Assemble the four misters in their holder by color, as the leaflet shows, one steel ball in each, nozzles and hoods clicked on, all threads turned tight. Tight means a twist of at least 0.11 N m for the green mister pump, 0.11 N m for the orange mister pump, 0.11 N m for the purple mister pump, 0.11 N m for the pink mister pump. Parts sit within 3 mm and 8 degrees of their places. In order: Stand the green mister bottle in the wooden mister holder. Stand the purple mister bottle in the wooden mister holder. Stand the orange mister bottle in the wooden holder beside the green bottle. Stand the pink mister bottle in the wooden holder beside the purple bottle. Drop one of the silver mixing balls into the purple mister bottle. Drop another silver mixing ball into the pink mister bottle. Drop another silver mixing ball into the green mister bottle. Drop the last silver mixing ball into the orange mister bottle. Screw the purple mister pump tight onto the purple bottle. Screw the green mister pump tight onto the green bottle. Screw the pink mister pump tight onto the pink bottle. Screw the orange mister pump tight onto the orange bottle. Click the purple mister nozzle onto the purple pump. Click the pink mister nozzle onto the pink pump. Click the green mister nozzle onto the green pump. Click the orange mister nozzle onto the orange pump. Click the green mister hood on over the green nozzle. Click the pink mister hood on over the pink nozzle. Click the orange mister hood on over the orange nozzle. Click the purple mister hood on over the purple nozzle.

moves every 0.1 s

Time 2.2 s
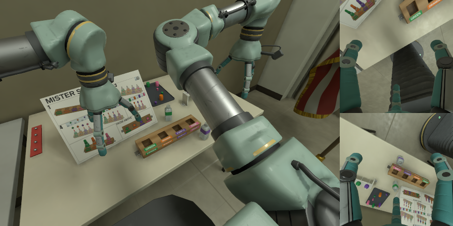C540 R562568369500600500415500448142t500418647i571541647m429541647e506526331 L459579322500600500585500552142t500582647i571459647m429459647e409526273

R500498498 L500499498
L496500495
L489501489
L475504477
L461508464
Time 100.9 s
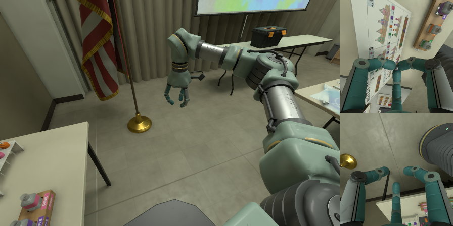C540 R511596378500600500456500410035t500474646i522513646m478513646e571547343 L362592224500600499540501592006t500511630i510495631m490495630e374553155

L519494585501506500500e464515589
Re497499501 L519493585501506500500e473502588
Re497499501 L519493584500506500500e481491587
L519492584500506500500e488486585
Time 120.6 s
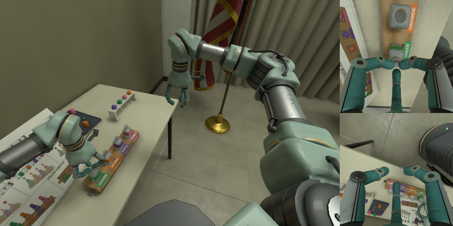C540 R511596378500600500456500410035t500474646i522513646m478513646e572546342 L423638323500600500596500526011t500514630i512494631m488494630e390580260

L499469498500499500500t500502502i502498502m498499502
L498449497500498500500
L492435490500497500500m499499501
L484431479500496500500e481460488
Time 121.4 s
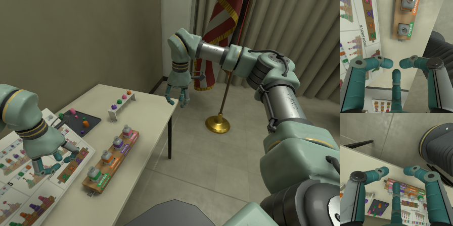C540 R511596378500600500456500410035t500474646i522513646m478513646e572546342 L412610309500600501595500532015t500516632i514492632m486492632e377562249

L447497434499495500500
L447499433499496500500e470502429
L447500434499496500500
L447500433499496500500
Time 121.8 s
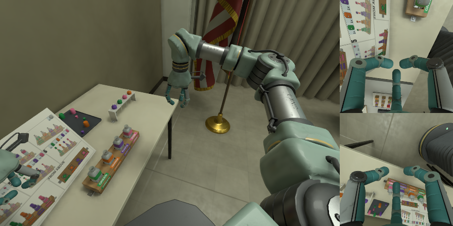C540 R511596378500600500456500410035t500474646i522513646m478513646e572546342 L395609288500600500593500537015t500516632i514492632m486492632e366562225

L447500434500496500500
L447500434500496500500
L445500437500496500500
L442500441500496501500
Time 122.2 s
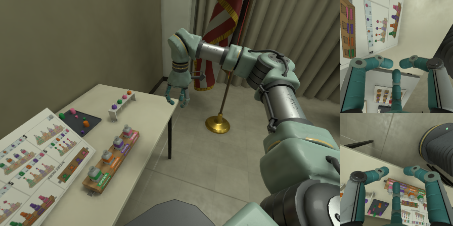C540 R511596378500600500456500410035t500474646i522513646m478513646e572546343 L378610267500600501591500541015t500516632i514492632m486492632e362561199

L436501449500496502500
L430501460500496503500
L424501476501496504500
L421501492501495504500
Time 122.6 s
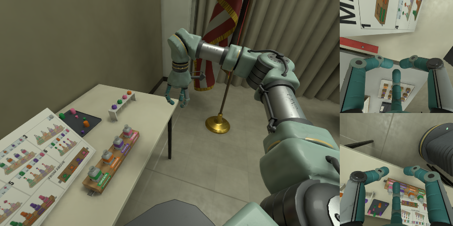C540 R511596378500600500456500410035t500474646i522513646m478513646e572546343 L355610253498600501589502545015t500516632i514492632m486492632e364559183

L419501502501495504500
L418501505501496504500
L420504498501496503500
L424510486
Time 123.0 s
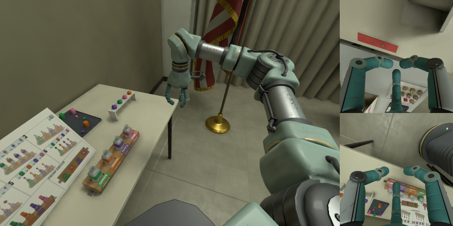C540 R511596378500600500456500410035t500474646i522513646m478513646e572546343 L329611254495600502587504549015t500516632i514492632m486492632e363558189

L436525479500497502500
L453546480
L471565486
L487577494500500501500
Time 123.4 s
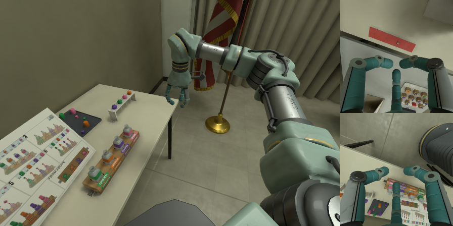C540 R511596378500600500456500410035t500474646i522513646m478513646e572546343 L310624248494600502585504552015t500516632i514492632m486492632e363563194

L496580498
L501579500
L502569500
L502553499
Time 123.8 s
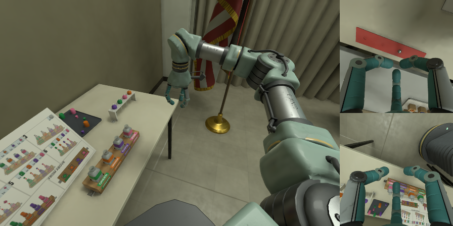C540 R511596378500600500456500410035t500474646i522513646m478513646e572546343 L309650247494600502586505552015t500516632i514492632m486492632e364575199

L502533499
hold
L502505500
hold
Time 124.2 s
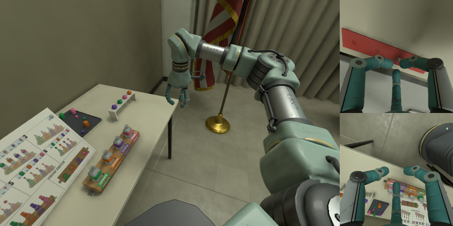C540 R511596378500600500456500410035t500474646i522513646m478513646e572546343 L309658247493600502585505552015t500516632i514492632m486492632e365579202

hold
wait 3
L502497500
L503497500
hold
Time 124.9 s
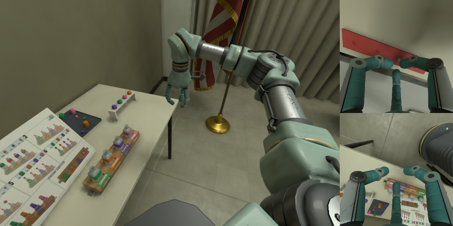C540 R511596378500600500456500410035t500474646i522513646m478513646e572546343 L309658247493600502585505552015t500516632i514492632m486492632e365579202

hold
hold
L503507499t500503500i503498500m497498500
L504515499
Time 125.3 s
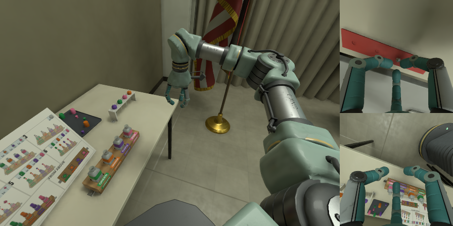C540 R511596378500600500456500410035t500474646i522513646m478513646e572546343 L310659247493600502585505552018t500517632i515491632m485492632e365579201

L504522499
L503521499
L502515499
hold
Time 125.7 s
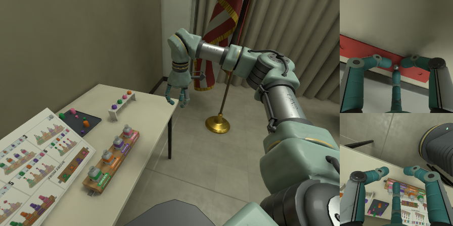C540 R511596378500600500456500410035t500474646i522513646m478513646e572546343 L310666247493600502585505552022t500518632i517490632m483490632e366583204

L502501499
Lt500501501
Lm500500501
hold
Lt500496501i496502500m504502501
hold
